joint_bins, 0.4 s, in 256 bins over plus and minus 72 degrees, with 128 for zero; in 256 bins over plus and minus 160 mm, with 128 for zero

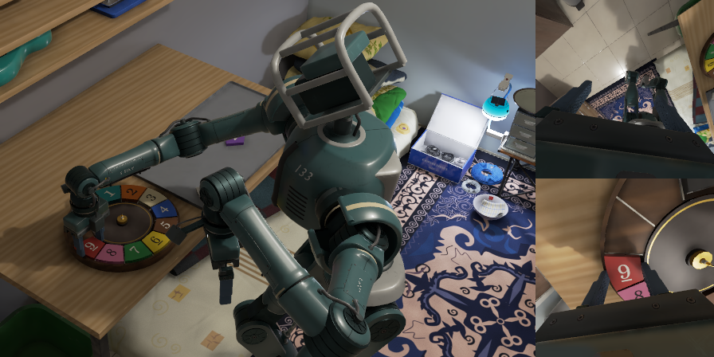R joints 59 21 -56 60 -126 92 76, 578 -192 42, 0 0 -100, -73 -69 0, 57. L joints 122 63 -85 118 -60 111 -118, 327 260 387, 0 0 -100, 0 -100 0, 110. Torso joints 375. Base. Camera 495 1154 1412, -20 -73 -65, -98 21 6

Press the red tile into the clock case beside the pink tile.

130 128 128 130 129 131 129 166 128 128 128 129 128 128 128 255 128 128 128 128
